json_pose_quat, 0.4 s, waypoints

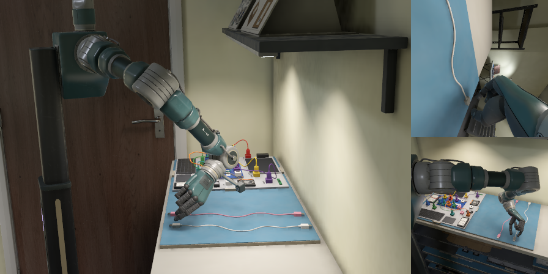R 199 -489 51, -69 29 -67, -39 -92 1, 14, tips 15 26 125, 15 67 126, 6 44 74, -10 40 66, -21 39 60. Camera -222 -1780 593, 36 91 -23, 93 -37 -3
{"arm": {"position": [0.199, -0.489, 0.051], "rotation": [0.078, -0.895, 0.183, 0.400], "gripper": 0.014, "thumb": [0.015, 0.026, 0.125], "index": [0.015, 0.067, 0.126], "middle": [0.006, 0.044, 0.074], "ring": [-0.010, 0.040, 0.066], "little": [-0.021, 0.039, 0.060]}}

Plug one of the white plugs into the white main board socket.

{"arm": {"position": [0.202, -0.492, 0.027], "rotation": [0.079, -0.894, 0.183, 0.400], "thumb": [0.015, 0.026, 0.124], "ring": [-0.010, 0.040, 0.065], "little": [-0.021, 0.039, 0.059]}}
